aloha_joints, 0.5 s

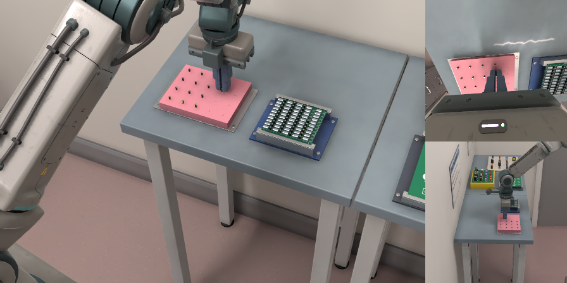R joints 15 48 25 86 -24 51 10, 643 15 835, 0 0 -100, 15 -99 0, 3. Torso joints 474. Camera -48 -481 1651, 52 40 -76, 56 -83 -5
[0.262, 0.840, 0.444, 1.508, -0.424, 0.889, 0.172, 0.02, 0.474]

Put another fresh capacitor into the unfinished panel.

[0.286, 0.796, 0.459, 1.492, -0.401, 0.947, 0.139, 0.00, 0.474]
